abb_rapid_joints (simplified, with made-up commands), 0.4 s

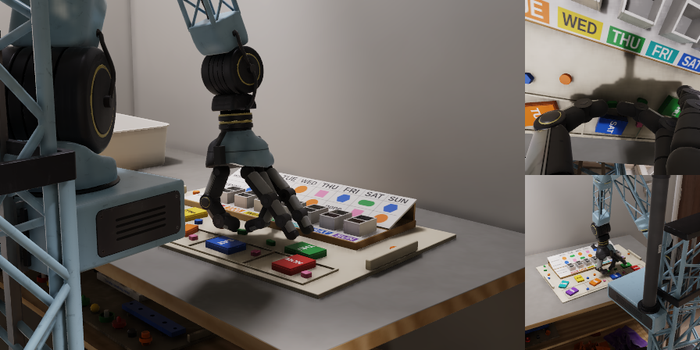R joints -32 27 -28 139 14 22 76, 456 16 826, -7 -13 -99, 14 -98 12, 12, tips 0 -19 158, 30 111 167, 0 17 160, -30 114 166. Torso joints 451. Camera -504 -773 1199, 77 60 -22, 61 -79 0
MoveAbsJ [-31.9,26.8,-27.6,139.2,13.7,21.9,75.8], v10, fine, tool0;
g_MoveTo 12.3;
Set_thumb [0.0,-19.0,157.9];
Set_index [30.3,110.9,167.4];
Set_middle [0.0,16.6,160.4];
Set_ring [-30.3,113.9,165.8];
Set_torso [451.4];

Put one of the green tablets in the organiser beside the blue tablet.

MoveAbsJ [-25.1,26.5,-29.6,130.8,14.1,30.8,73.0], v200, fine, tool0;
g_MoveTo 0.0;
Set_thumb [0.0,-17.6,157.1];
Set_index [30.3,110.0,167.4];
Set_middle [0.0,13.3,158.6];
Set_ring [-30.3,110.2,167.7];
